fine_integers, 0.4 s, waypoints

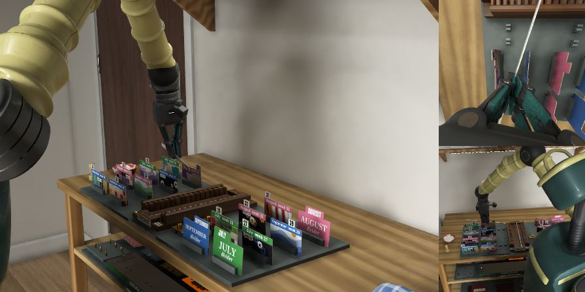R 820 44 119, 9 -5 -100, -81 58 -10, 3. Camera -486 -1029 541, 80 56 -24, 57 -82 -2
82030,4449,11890,-14116,27418,-1241,257

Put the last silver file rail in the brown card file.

77715,-1144,12054,-7061,30079,-825,0
